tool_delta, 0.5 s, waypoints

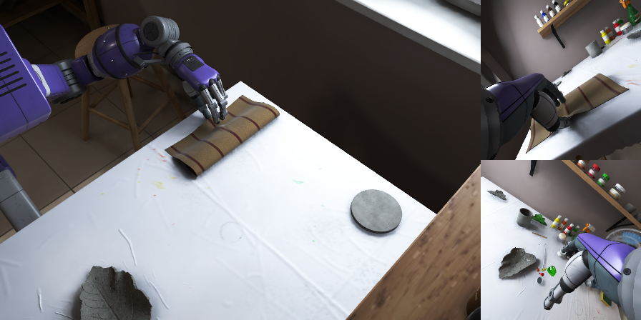R -357 526 296, 0 100 0, 63 0 -77, 96, tips 15 -12 123, 21 106 124, 4 106 125, -13 107 122. L -61 771 741, 35 86 -37, -59 51 63, 33, tips 15 -23 124, 23 -71 126, 6 -71 125, -10 -40 66. Base. Camera 1552, 0 78 62, 100 0 0

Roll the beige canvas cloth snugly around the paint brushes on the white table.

L501482480476500500499t500500500i501501499m500500500r500500500
